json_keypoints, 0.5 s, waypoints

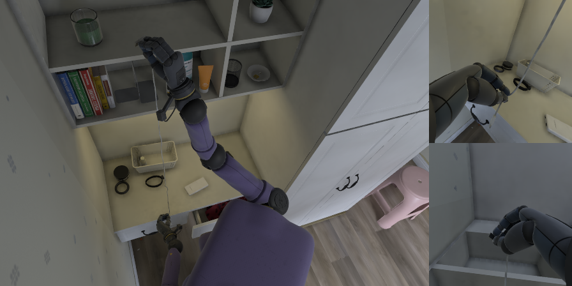R 472 -167 1224, 92 -9 37, -37 4 93, 0, tips 18 36 104, 26 50 106, 7 50 106. L 453 -148 161, 17 -80 -57, -98 -21 1, 0, tips 17 -35 106, 26 -42 107, 7 -42 107. Camera 118 291 1688, 18 -53 -83, -89 -44 9
{"right": {"points": [360.9, -155.2, 1179.7, 475.5, -167.0, 1214.6, 468.2, -166.2, 1233.2], "thumb": [17.5, 35.6, 103.7], "index": [26.3, 49.6, 105.6], "middle": [7.2, 49.6, 105.6]}, "left": {"points": [432.6, -51.7, 229.8, 443.1, -150.3, 161.5, 462.7, -146.1, 161.4], "thumb": [16.6, -35.5, 106.5], "index": [26.3, -42.2, 107.2], "middle": [7.2, -42.2, 107.2]}}

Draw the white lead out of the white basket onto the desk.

{"right": {"points": [361.0, -155.4, 1179.7, 475.6, -167.1, 1214.6, 468.3, -166.4, 1233.2], "thumb": [19.3, 53.1, 95.5], "index": [26.3, 37.4, 98.8], "middle": [7.2, 44.4, 102.9]}, "left": {"points": [432.6, -50.6, 222.1, 443.1, -148.3, 152.4, 462.7, -144.1, 152.4], "thumb": [18.7, -53.2, 99.7], "index": [26.3, -31.2, 101.0], "middle": [7.2, -35.3, 104.0]}}
